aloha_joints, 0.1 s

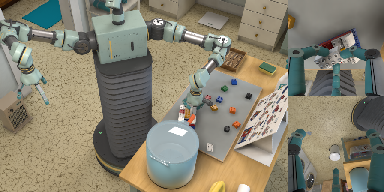R joints 7 114 8 109 -102 118 71, 321 -478 339, 0 0 -100, 0 100 0, 142, tips 0 -82 147, 71 41 147, -71 41 147. L joints 86 57 -95 112 -126 102 3, 442 299 87, -2 1 -100, 93 -36 -3, 30, tips 0 19 131, 23 -12 132, -21 -11 132. Torso joints 403. Base. Camera 1474 -262 1426, -66 18 -73, 28 96 -1
[1.501, 0.998, -1.653, 1.961, -2.205, 1.781, 0.050, 0.21, 0.000, 0.019, 0.131, 0.023, -0.012, 0.132, -0.021, -0.011, 0.132, 0.128, 1.997, 0.136, 1.896, -1.774, 2.061, 1.231, 1.00, 0.000, -0.082, 0.147, 0.071, 0.041, 0.147, -0.071, 0.041, 0.147, 0.403, 0.000, 0.000, 0.000]

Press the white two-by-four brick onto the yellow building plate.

[1.483, 0.944, -1.661, 1.993, -2.217, 1.771, 0.046, 0.11, 0.000, 0.017, 0.130, 0.012, -0.009, 0.127, -0.011, -0.009, 0.127, 0.129, 1.996, 0.135, 1.897, -1.774, 2.061, 1.231, 1.00, 0.000, -0.082, 0.147, 0.071, 0.041, 0.147, -0.071, 0.041, 0.147, 0.403, 0.000, 0.000, -0.001]
